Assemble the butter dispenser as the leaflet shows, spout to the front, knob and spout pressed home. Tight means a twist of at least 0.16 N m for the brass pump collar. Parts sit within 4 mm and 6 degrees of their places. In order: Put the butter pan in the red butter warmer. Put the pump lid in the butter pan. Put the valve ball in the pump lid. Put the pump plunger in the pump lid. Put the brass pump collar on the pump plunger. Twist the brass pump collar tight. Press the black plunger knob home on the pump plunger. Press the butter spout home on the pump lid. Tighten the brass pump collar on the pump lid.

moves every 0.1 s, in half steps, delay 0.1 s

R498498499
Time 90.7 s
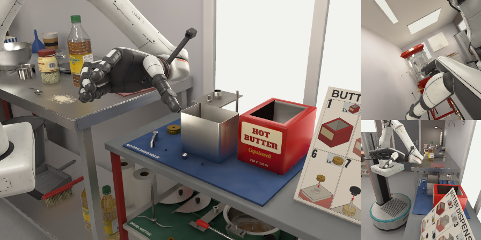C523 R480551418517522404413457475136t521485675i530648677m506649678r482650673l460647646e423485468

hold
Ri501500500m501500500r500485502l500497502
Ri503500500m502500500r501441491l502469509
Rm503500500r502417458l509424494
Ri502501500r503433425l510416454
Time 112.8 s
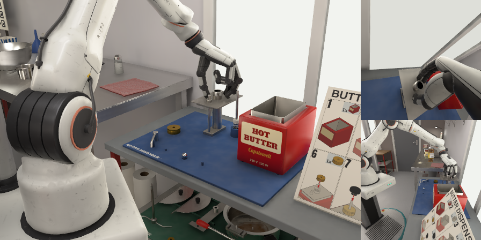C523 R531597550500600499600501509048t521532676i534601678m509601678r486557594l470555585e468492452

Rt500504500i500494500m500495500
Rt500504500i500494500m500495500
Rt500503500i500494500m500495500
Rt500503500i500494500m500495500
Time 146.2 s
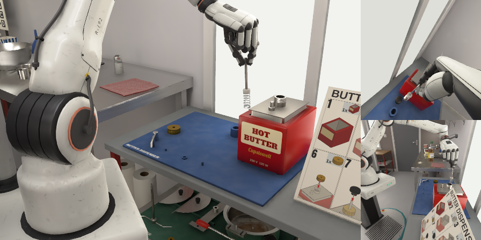C523 R551562529520598503586484452000t521555676i524578678m509564589r485560580l469559572e469486444

R523418445492502488500
R531432433492502488500
R539456421493500490500
R539478421493500490500
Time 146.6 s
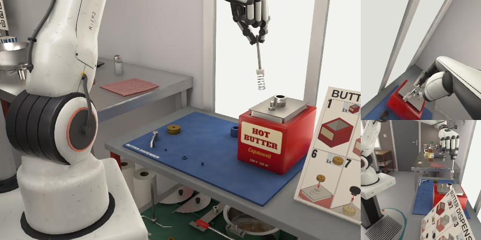C523 R557544517528596498584475452000t521555676i524578678m509564589r485560580l469559572e466480436

R529502438494500493500
R514518465496500494500
R506516483
R501506494
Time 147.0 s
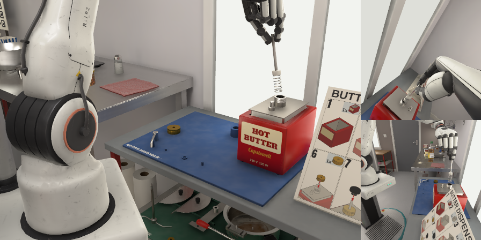C523 R563542505532595496583470454000t521555676i524578678m509564589r485560580l469559572e465476428

Rt503515495r500501499
hold
R499498497
R503498495500502500500
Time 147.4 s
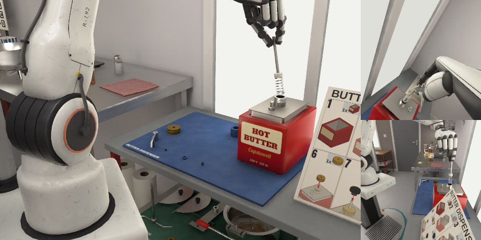C523 R564544504533594495583468454000t522555676i524578678m509564589r486560580l469559572e465476428

R504500491
R503502493
R501504494
R498504495
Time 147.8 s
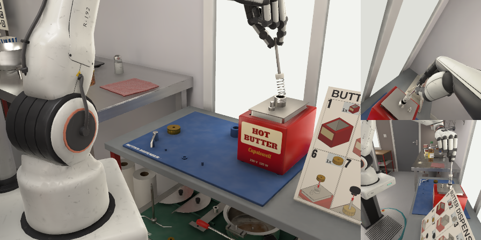C523 R565544503533594495583468453000t522555676i524578678m509564589r486561579l469559572e466476428

R497504497
R496502500
R493502501
R490500502
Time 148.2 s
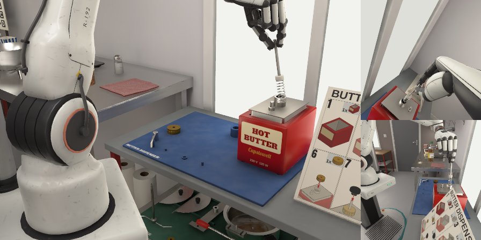C523 R564546503533594495583468453000t522555676i524578678m509564589r486561579l469559572e466476428

R490500502
R496502500
R498504499
R499502497
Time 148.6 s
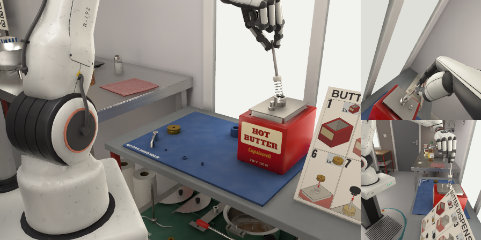C523 R563547504533594495582468453000t522555676i524578678m509564589r486561579l469559572e465477428

hold
Rt504514495
hold
R500498496501500503500
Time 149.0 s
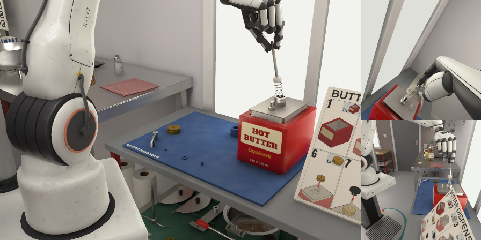C523 R563547504533594495582468453000t522555676i524578678m509564589r486561579l469559572e466477429

R508500493504500506500
R517500486507500510500
R529502480509500518500
R535508477512500521500
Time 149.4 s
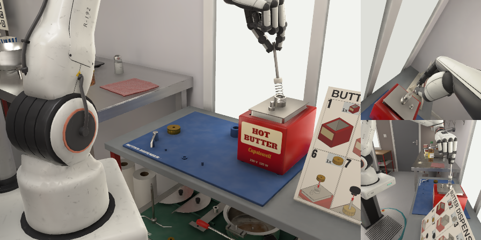C523 R565548503529596497584473452000t523555676i524578678m509564589r486561579l469559572e466477428

R531524481509500518500
R520538490505500513500
R511548496
R502550496502500501500
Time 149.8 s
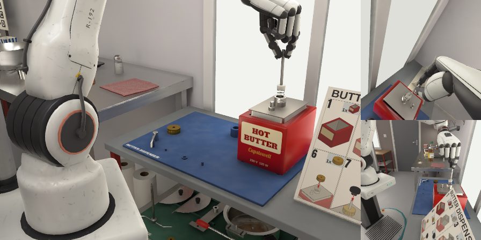C523 R571553500515599503586488451000t523555676i524578678m509564589r486561579l469559572e471478427

R498552495
R498552495
R499550497
R499546497
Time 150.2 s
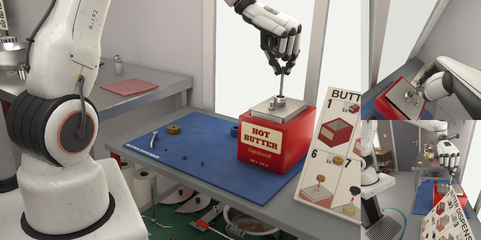C523 R571565500515599503586489451000t523555676i524578678m509564589r486561579l469559572e473479429

R499534497
R497520497
R497508497
hold
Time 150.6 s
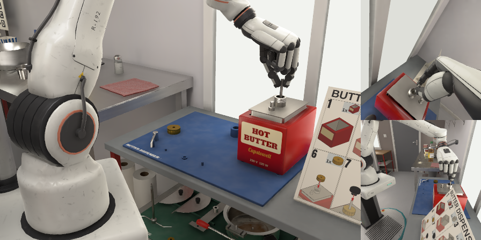C523 R571573500515599503586489451000t523555676i524578678m509564589r486561579l469559572e474480431

hold
hold
R499498497t501507498i501492497
Rt500501500i500499500
Rt500499500i500501500
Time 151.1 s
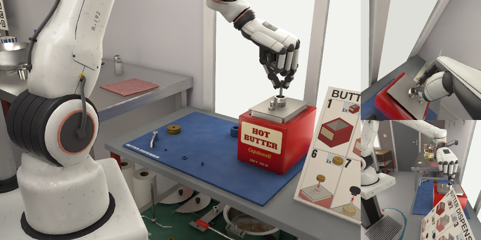C523 R571574500515599503586489451000t523555676i524578678m509564589r486561579l469559572e474480431

Rt500499500i500502500
Rt500498500i500502500
Rt501498500i500503500
Rt500493500i499507500m500498504r500500504l501498504
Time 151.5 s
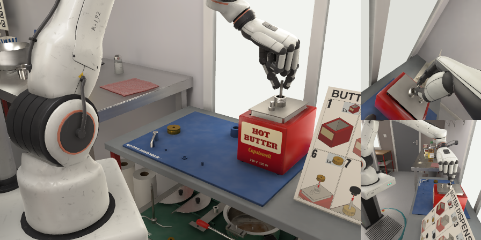C523 R571574500515599503586489451000t522552677i524581679m509564589r486561579l469559572e474480431

Rt499494500m500496506r500498505l500498504
Ri498504500m500499510r500497510l501497508
Rm500500506l500499505
Rm500500504r500500505l500500504
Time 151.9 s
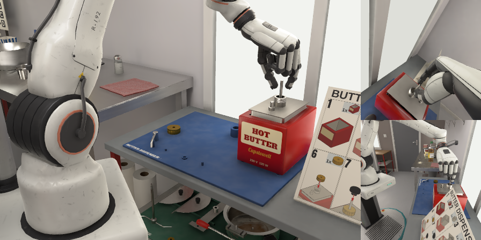C523 R571574500515599503586489451006t522546677i523587679m509560595r486559584l469557576e474480431

Rm500500503r500500503l501500502
R499490497m500500503r500500503l501500502
R499478497m500500503l501500502
R494464493m499500503r500499502l500500502
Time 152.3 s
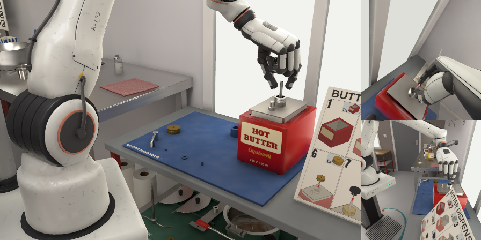C523 R571573500515599503586489451007t522546677i522588679m509561601r486558592l470556582e474480431

R488454488m499501503l500499502
R482456483
R481470480
R485482484
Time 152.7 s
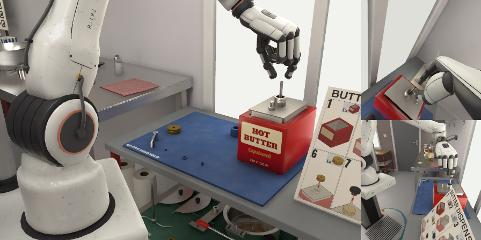C523 R569565498515599503586489451007t522546677i522588679m509561605r486557594l469555585e471477427

R493492492
hold
hold
Rl501500500
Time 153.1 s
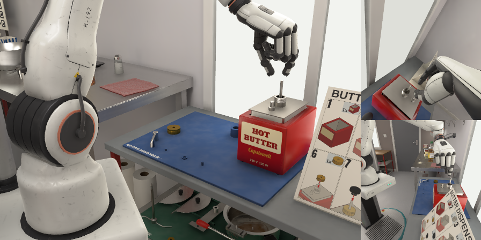C523 R567563497515599503586489451008t522546677i522588679m509562605r486557594l469555585e469476425

Rt500498500i500503500m500500501
Rt499485503i500518503m499501517
Rt499464503i505535503m498513544
Rt500454500i510549499m497554564
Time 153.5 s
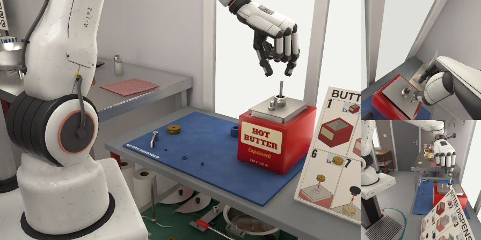C523 R567563497515599503586489451024t521536679i522600681m508561618r486557594l470555585e469476425

Rt501458496i506537496m498582550
Rt501473495i507524495m503569522
Rm504531502
Ri503504499m502510499
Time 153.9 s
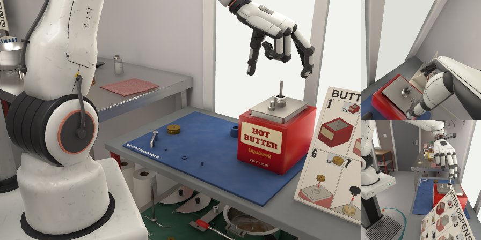C523 R567563497515599503586489451132t522489676i531645678m506639679r486557594l470555585e469476425

hold
Rm500503500
hold
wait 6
R484492506500496500500t500507501i500495501m500498500
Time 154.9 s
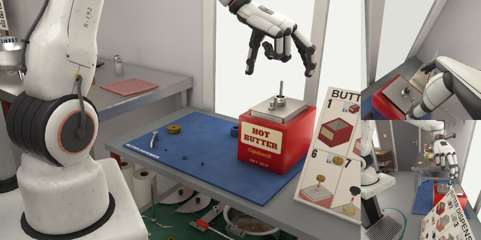C523 R567563497515599503586489451136t522484675i534649677m509649678r486557594l470555585e469476425

R466488517499488502500t500513501i500489501m500492500
R444488531498480504500t500516501i500485501m500487500
R429494540498476504500t499514500i500488500m500487500
R419510546498472504500t499514500i500489500m500487500
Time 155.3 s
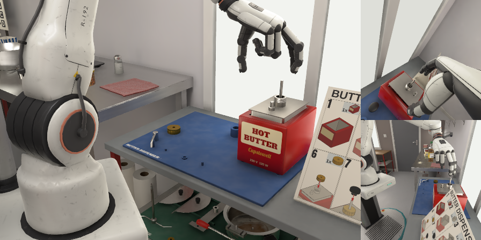C523 R558562502513599504591490461115t522500676i534634678m509638678r486557594l470555585e466475424

R421526547498470504500t500514500i500489500m500487500
R424544544497468505500t500515500i500488500m500488500
R430554541497470505500t500513500i500488500m500488500
R433560540497472505500i500488500m500488500
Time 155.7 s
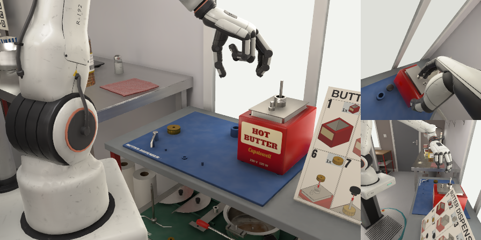C523 R541569512510599503598491482081t521518676i534619678m509622678r486557594l470555585e461474423

R435564540498472504500t500501500i500495500m500489500
R436564539500472504500t500501500i500496500m500495500
R434566538500472504500t500499500i500499500m500501500
R436566539498472504500t500505500i500496500m500499500r500501498l500500499
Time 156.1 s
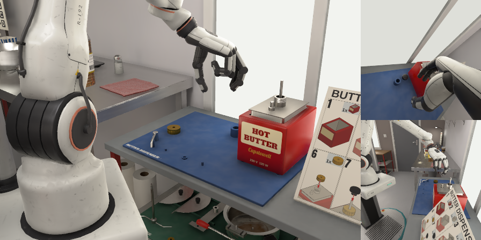C523 R527583522507600503600493503067t521523676i534611678m509611678r486557594l470555585e459475426

R436566539497472505500t500499500i500499500m500499500r500501500l500501500
R436564539497472505500t500505500i500497500m500496500r500500498l500500499
R435564540500472504500t500499500i500501500m500499500r500500501l500500501
R436564539500474504500i500501500
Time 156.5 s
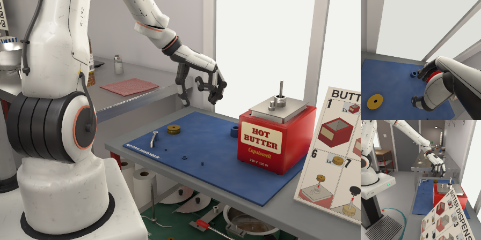C523 R513597530504600501597496524062t521526676i534608678m509609678r486557593l470556584e458477432

R436564539498474504500
R438562538498472504500
R443558537498474504500
R454546527500480504500
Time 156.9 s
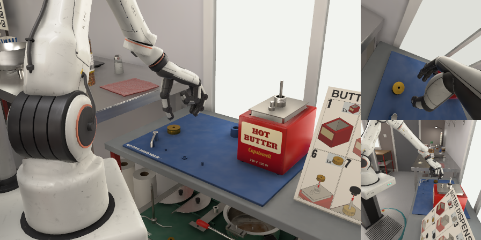C523 R499611539502600499590499544064t521524676i534609678m509609678r486557594l470556585e457481441

R467532520501486503500
R484516510
R497504503502498501500
R501498498
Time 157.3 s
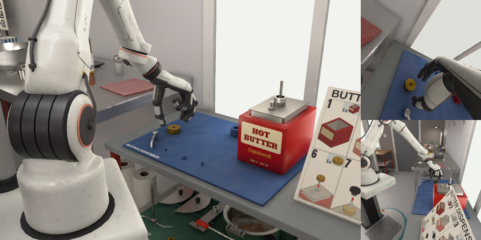C523 R493617543501600498586500551064t521524676i534609678m509609678r486557594l470556585e456485446

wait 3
R501498498
hold
R501498498
hold
hold
R499508511
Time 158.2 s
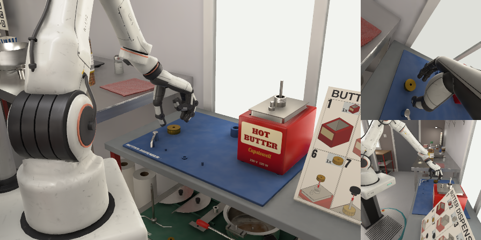C523 R493617543501600499586500551064t521524676i534609678m509609678r486557594l470556585e456485446

R496520522
R495532524
R496534518
R498532508502498501500
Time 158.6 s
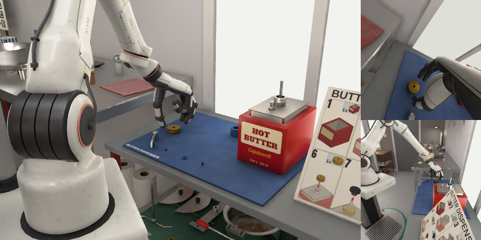C523 R493622547501600498586501551064t521524676i534609678m509609678r486557594l470556585e456488450

R499526502
R499516497
hold
hold
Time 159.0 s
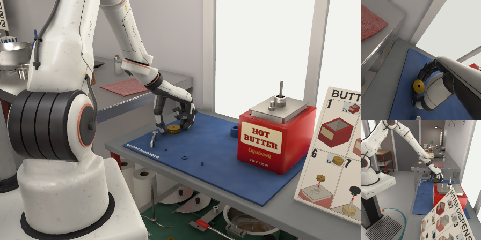C523 R493628548500600498586501552064t521524676i534609678m509609678r486557594l470556585e457491454

hold
Rt500505500i500495500m500495500
hold
Ri500495500m500495500
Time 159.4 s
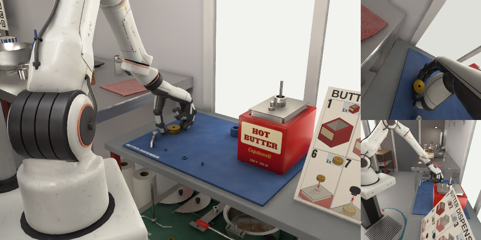C523 R492628548500600499586500552059t521526676i534606678m509606678r486557594l470556585e457491454

Rt500503500i500495500m500496500
Rt500503500i500495500m500496500
Rt500504500i500494500m500496500
Rt500504500i500494500m500496500
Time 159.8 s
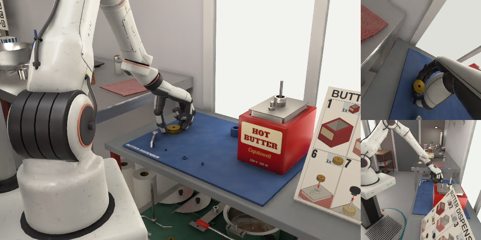C523 R492628548500600499586500552050t521530676i534601678m509602678r486557594l470556585e457491454

Rt500504500i500498500m500496500
Rt500504500i500500499m500496500
Rt500499500m500496500
Rt500503499i500496499m500499499r500500499l501500499
Rt501510498i499492499m500497498r500500496l501500497
